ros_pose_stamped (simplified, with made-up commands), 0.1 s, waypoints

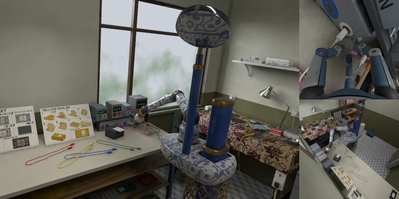R 748 -24 34, 66 -9 -75, 25 -91 33, 24, tips 0 -20 146, 18 10 147, -17 10 146. Base. Camera -876 1146 818, 75 -61 -26, -61 -79 9
pose: {position: {x: 0.7479, y: -0.0241, z: 0.0338}, orientation: {x: 0.918, y: 0.179, z: 0.336, w: 0.113}}
gripper: {position: 0.0244}
thumb: {thumb_x: 0.0000, thumb_y: -0.0203, thumb_z: 0.1462}
index: {index_x: 0.0177, index_y: 0.0099, index_z: 0.1466}
middle: {middle_x: -0.0173, middle_y: 0.0100, middle_z: 0.1464}
base: {forward: 0.0000, left: 0.0000, turn_left: 0.000}

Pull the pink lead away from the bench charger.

pose: {position: {x: 0.7507, y: -0.0251, z: 0.0299}, orientation: {x: 0.918, y: 0.178, z: 0.337, w: 0.113}}
gripper: {position: 0.0246}
thumb: {thumb_x: 0.0000, thumb_y: -0.0205, thumb_z: 0.1463}
index: {index_x: 0.0181, index_y: 0.0100, index_z: 0.1467}
middle: {middle_x: -0.0178, middle_y: 0.0104, middle_z: 0.1465}
base: {forward: 0.0000, left: -0.0011, turn_left: 0.001}
